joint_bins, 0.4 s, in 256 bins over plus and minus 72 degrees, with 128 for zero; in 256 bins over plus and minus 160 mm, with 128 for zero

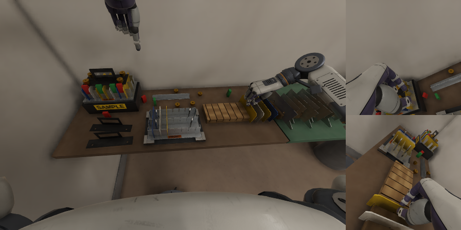R joints 49 70 -38 85 116 -90 -73, 490 -403 72, 1 8 -100, 11 99 8, 0, tips 15 42 124, 17 54 125, 7 44 72, -10 41 63, -21 39 57. L joints 125 29 -90 97 86 -94 76, 544 82 329, 0 0 -100, -99 -17 0, 4, tips 15 -33 125, 15 -61 125, 6 -44 74, -10 -40 66, -21 -39 60. Torso joints 622. Base. Head -4 52. Camera 126 -5 477, 62 -4 -78, -7 -100 0

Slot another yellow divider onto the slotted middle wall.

132 129 125 128 129 127 129 0 128 128 128 128 128 128 128 128 124 128 128 125 129 128 126 128 128 128 128 128 128 128 11 128 128 128 128 128 128 128 128 128 128 128 128 128 128 128 128 128 128 128 128 128
